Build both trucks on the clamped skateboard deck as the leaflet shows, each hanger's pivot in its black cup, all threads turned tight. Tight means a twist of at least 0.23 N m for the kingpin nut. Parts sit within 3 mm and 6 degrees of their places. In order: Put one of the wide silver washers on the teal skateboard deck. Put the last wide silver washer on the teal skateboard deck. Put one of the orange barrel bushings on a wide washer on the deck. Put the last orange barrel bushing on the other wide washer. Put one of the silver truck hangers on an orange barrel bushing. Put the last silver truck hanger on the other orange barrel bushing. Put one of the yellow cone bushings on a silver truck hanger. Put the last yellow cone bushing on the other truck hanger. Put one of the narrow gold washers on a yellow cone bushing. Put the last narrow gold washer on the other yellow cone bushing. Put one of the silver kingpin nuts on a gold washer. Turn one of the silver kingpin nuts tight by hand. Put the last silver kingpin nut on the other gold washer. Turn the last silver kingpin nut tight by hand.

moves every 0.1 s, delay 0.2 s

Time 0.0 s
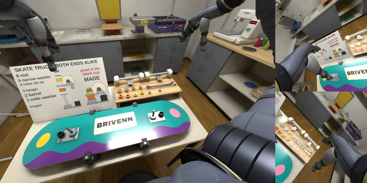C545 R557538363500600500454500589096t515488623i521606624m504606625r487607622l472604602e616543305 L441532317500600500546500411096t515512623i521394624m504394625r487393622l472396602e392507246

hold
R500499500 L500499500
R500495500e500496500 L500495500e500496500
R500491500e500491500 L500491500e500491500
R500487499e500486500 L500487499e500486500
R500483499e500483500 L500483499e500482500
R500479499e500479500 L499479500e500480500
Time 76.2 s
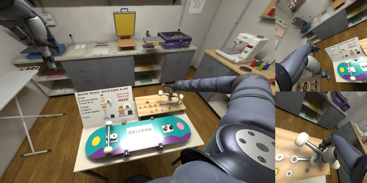C545 R570655392500600500533500594009t515534624i523558625m505557626r490542557l479541552e607561317 L441532317500600500546500411096t515512623i521394624m504394625r487393622l472396602e392507246

R490494442499532500500
R490494442499532500500
R489494442499532500500
R489493442498531500500
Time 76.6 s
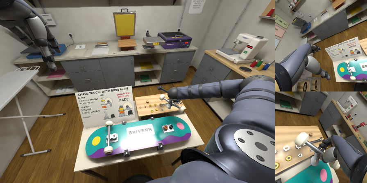C545 R565652367500600502573499568009t515534624i523558625m505557626r490543556l478542551e608562317 L441532317500600500546500411096t515512623i521394624m504394625r487393622l472396602e392507246

R490493443498531500500e489502510
R492494453498525499500e491501509
R494496466498515499500
R496499479498508500500t500517494m500490495
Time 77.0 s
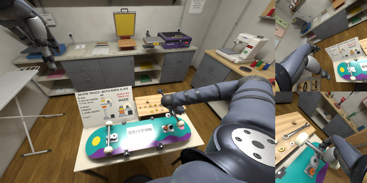C545 R561649344500600502596500528009t515534624i523558625m505557626r490543556l478542551e604563320 L441532317500600500546500411096t515512623i521394624m504394625r487393622l472396602e392507246

R498500488
R499499494
hold
hold
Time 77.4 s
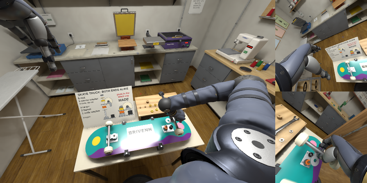C545 R560648335500600501598500518009t515534624i523558625m506557626r490543556l478542551e604564320 L441532317500600500546500411096t515512623i521394624m504394625r487393622l472396602e392507246

R500499500
hold
R500499500500501500500
hold
hold
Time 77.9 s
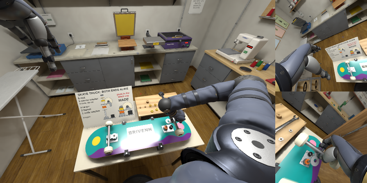C545 R560648335500600500598500518009t515534624i523558625m506557626r490543556l478542551e604564320 L441532317500600500546500411096t515512623i521394624m504394625r487393622l472396602e392507246

hold
hold
hold
R499499499
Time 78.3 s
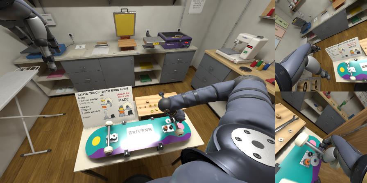C545 R560648335500600500598500517009t515534624i523558625m506557626r490543556l478542551e604564321 L441532317500600500546500411096t515512623i521394624m504394625r487393622l472396602e392507246

hold
R500499499
hold
Rt499516495
R500501499500499500500
R500513500500497500500
R501523500500495500500
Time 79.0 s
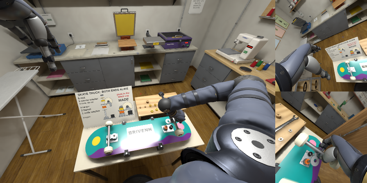C545 R560648335500600500598500518009t514533624i523558625m506557626r490543556l478542551e603564321 L441532317500600500546500411096t515512623i521394624m504394625r487393622l472396602e392507246

R501524500
R500518500
R499511500t501517494i499494498m500489494
R500506499
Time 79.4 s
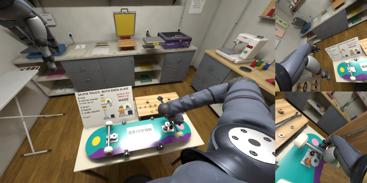C545 R560658335500600500597500522009t514533625i523558625m506557626r490543556l478542551e601568322 L441532317500600500546500411096t515512623i521394624m504394625r487393622l472396602e392507246

R500504499
R500505499
R500509500
R500513500
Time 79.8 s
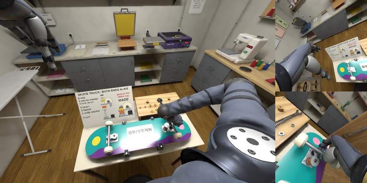C545 R560661335500600500598500522009t515533624i523558625m507557625r490543556l478542551e600570323 L441532317500600500546500411096t515512623i521394624m504394625r487393622l472396602e392507246

R500513500
R500511499
hold
R499500499
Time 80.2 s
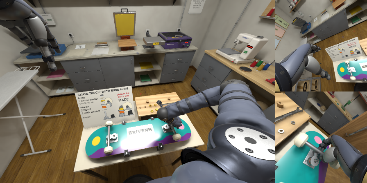C545 R560667335500600500598500522009t515533624i523558625m507557625r490543556l478542551e598572324 L441532317500600500546500411096t515512623i521394624m504394625r487393622l472396602e392507246

hold
hold
R501499500t500512497i499495499m499493497
R502497501t500503499i500499500m500498499
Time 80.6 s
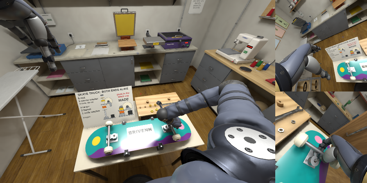C545 R560668335500600500598500522009t515534624i523558625m507557625r490543556l478542551e597573324 L441532317500600500546500411096t515512623i521394624m504394625r487393622l472396602e392507246

R502490500t500499500i500501500m500501500
R501483500t500498500i500502500m500502500
R500480500t500498500i500504500m500503500e506489498
R500482499t500496500i500506500m500508500r500499501l500499501
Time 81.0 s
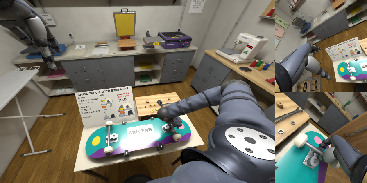C545 R561664335500600500597500522013t515531625i523559625m507559625r490543556l478542551e600571323 L441532317500600500546500411096t515512623i521394624m504394625r487393622l472396602e392507246

R500489499t500495500i500506500m500508500r500499504l501498503
Ri500505500l501498505
Rr500499507
Rm499501500
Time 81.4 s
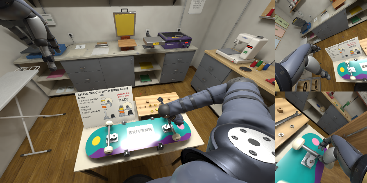C545 R561659335500600500597500522025t515526625i523566625m507567625r490541559l479540554e601568322 L441532317500600500546500411096t515512623i521394624m504394625r487393622l472396602e392507246

Rr500499504l500500502
Rr500500502
Rt500499500i500502501m500499499
Rt500491501i499511502m499491494
Rt500478502i496525502m499481478l500500501
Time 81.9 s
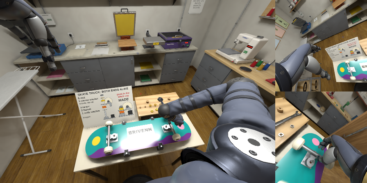C545 R561659335500600500597500522027t515526625i523567625m506568625r490540565l478539557e601568322 L441532317500600500546500411096t515512623i521394624m504394625r487393622l472396602e392507246

Rt500468499i496532498m500480463
Rt500472497i494526496m501489461r500500501l501500502
Ri495514496m501495473
Rm501499489
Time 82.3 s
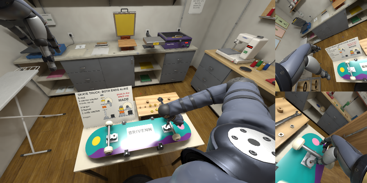C545 R561659335500600500597500522057t515500626i520597626m505546594r490541565l478539558e601568322 L441532317500600500546500411096t515512623i521394624m504394625r487393622l472396602e392507246

Rm500499495
hold
R499498501500499500500t500508501i499495501
R496492505500496500500t501511501i500488501
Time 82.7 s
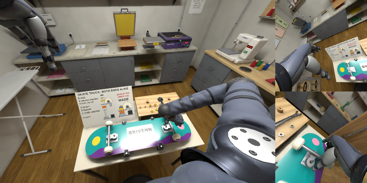C545 R561659335500600500597500522070t515489623i515604624m506544575r490541566l479539560e601568322 L441532317500600500546500411096t515512623i521394624m504394625r487393622l472396602e392507246

R491488512500492500500t500513500i500489500
R481496524500483500500t500511496i500493498
R472506536500475500500t500511490i500492489
R468511541500472500500t501512483i501488482e478502516
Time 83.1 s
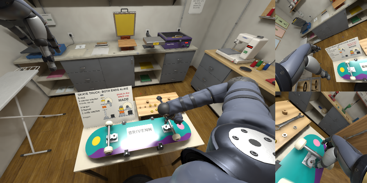C545 R558656339500600500595500532051t515502624i515591626m506544574r490541566l479539560e599567324 L441532317500600500546500411096t515512623i521394624m504394625r487393622l472396602e392507246

R467513543500471500500t501509486i501490484e477500516
R467515543500470500500t501511492i501491492
R468518541501469500500t499501499i499500501
R471524536501470501500t500506499i501496499m500500498r500500498l500500498
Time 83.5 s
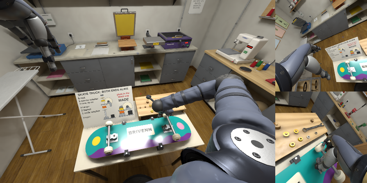C545 R542662359501600499569500572028t516517607i516576607m506544574r490541566l479539560e590569330 L441532317500600500546500411096t515512623i521394624m504394625r487393622l472396602e392507246

R477529530500474501500t500503499i500496499m500499500r500499500l500500501
R486527518500482501500t500503499i500498499m500500501l500500501e486509505
R494521508501490501500t500501499i500497499m500500501r500500499l501500500e490507503
R498513502501495501500t500501500i500499500r500501500l501500500
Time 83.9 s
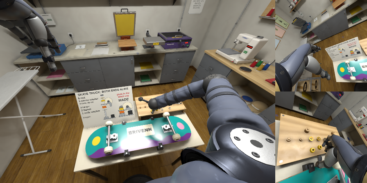C545 R532672372501600499540501592021t516522606i517572607m506543573r490540566l479539559e582573334 L441532317500600500546500411096t515512623i521394624m504394625r487393622l472396602e392507246

R500506500t500499500i500497500l500500499
Rt501504499i501494499m500500497r500500498l500500498
R500500500t501500500i500500501m500500501r500500501l500500501
Ri500502501m500500501r500500501l500500501
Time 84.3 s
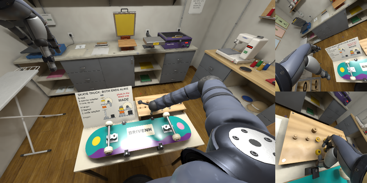C545 R531677373500600500534500594020t516522606i517570607m506544574r490541566l479539559e581574334 L441532317500600500546500411096t515512623i521394624m504394625r487393622l472396602e392507246

hold
hold
hold
R500501500i500499500
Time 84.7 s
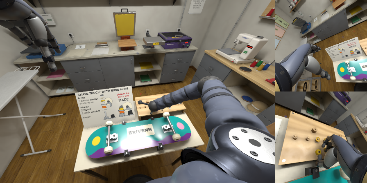C545 R531677373500600500534500594019t517523606i517571608m506544574r490540566l479539560e581574334 L441532317500600500546500411096t515512623i521394624m504394625r487393622l472396602e392507246

R500508500t500505500i500495500
R500514500
R500513500i500495500
R500508500t500502500i501495500
R500504500i501495500
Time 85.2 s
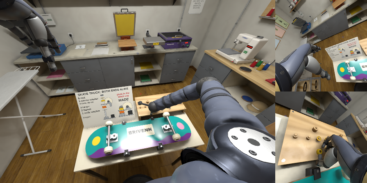C545 R531681373500600500534500594013t517527606i517566608m506544574r490540566l479539560e579577334 L441532317500600500546500411096t515512623i521394624m504394625r487393622l472396602e392507246

Rt500502500i501495499
Rt500501500i500499500
Rt500501499i500498499m500500499r500500499l500500499
Rt500503499i500496498m500500497r500500497l501500497
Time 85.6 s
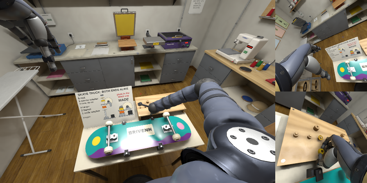C545 R531682374500600500534500594010t517528607i518562608m506544574r490540566l479539560e578578334 L441532317500600500546500411096t515512623i521394624m504394625r487393622l472396602e392507246

R500499500
R500495500t500504499i501495498m500500497r500500497l501501497
R500490499m500500497r500500497l500500498
R496481496500499499500t500503498m500500497r500500497l500500498
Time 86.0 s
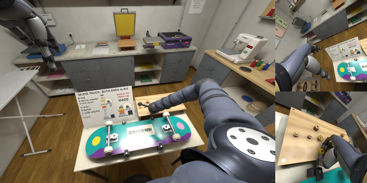C545 R531682373500600500534500594010t518529607i518563608m506544572r490540564l479539557e579577334 L441532317500600500546500411096t515512623i521394624m504394625r487393622l472396602e392507246

R489474491500497500500m500500497r500500497l500500498e505485502
R474477480500493500500e495489505
R460484469500491500500m500500497r500501498l500501498e485497507
R451488463500490500500
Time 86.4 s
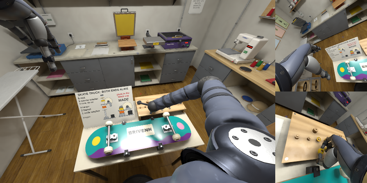C545 R528673371500600500531500595009t518529607i518563608m506544568r490540560l479540554e580573334 L441532317500600500546500411096t515512623i521394624m504394625r487393622l472396602e392507246

R449489461500489500500
R450489460500489500500m500501499r500501499l500501499e466507508
R451489460500489500500e461505508
R450489461500489500500e458507506
